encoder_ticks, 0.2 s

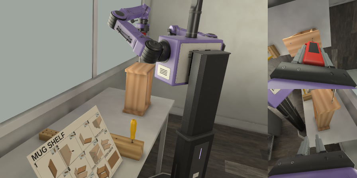R joints 97 46 89 66 83 139 -152, 519 -241 1169, -44 53 -72, 78 62 -2, 24. L joints 119 23 85 86 74 122 39, 482 47 1247, 1 0 -100, 29 -96 0, 46. Torso joints 842. Base. Camera -866 910 1458, 80 -49 -34, -50 -86 7
3148,2573,3065,2794,2987,3627,316,24,3403,2305,3018,3023,2888,3437,2490,46,842,0,0,2048

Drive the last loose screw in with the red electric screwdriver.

3150,2565,3060,2781,2984,3633,307,24,3386,2306,3015,3025,2889,3425,2489,36,842,0,0,2048
